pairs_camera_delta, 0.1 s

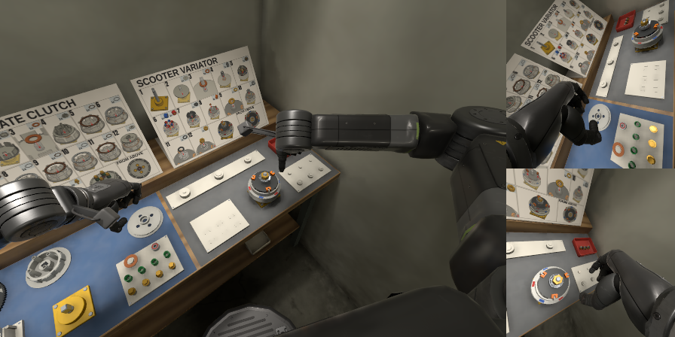R 86 -25 642, 0 64 77, 23 -75 62, 29, tips 15 16 124, 15 78 126, 6 43 74, -10 40 66, -22 39 60. L -293 108 541, 0 64 77, -19 75 -63, 23, tips 16 -21 106, 17 -73 107, 6 -44 74, -10 -40 66, -21 -39 59. Base. Head -15 50. Camera 666, 0 -64 -77

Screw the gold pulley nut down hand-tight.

R: position x=+18 y=+1 z=-4 rotation rx=+0.0 ry=-6.1 rz=-7.3 thumb thumb_x=+0 thumb_y=+0 thumb_z=+0 middle middle_x=+0 middle_y=+0 middle_z=+0 ring ring_x=+0 ring_y=+0 ring_z=+0 little little_x=+0 little_y=+0 little_z=-1 | L: position x=+0 y=+0 z=+0 rotation rx=+0.0 ry=-0.1 rz=+0.1 grip=-1 thumb thumb_x=+0 thumb_y=+1 thumb_z=+0 index index_x=+0 index_y=+0 index_z=+0 middle middle_x=+0 middle_y=+0 middle_z=+0 ring ring_x=+0 ring_y=-1 ring_z=+0 little little_x=+1 little_y=+0 little_z=+0 | base forward=+0 left=+0 turn_left=+0.0 | head pan=+0.0 tilt=-0.1
